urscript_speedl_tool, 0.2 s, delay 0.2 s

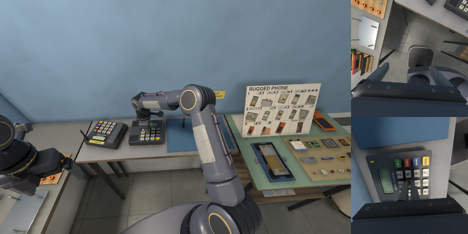R -160 648 514, 0 100 1, 4 1 -100, 6. L -333 413 145, 0 100 0, 94 0 35, 110. Base. Camera 703, 0 72 69, 100 0 0

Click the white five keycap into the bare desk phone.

speedl(in_tool([-0.001, -0.003, -0.039, 0.00, 0.00, 0.00]), a=5) # right
rq_move(237) # right
speedl(in_tool([0.003, 0.000, 0.001, 0.00, 0.00, 0.00]), a=5) # left
rq_move(0) # left
set_base([0.000, 0.000, 0.00])
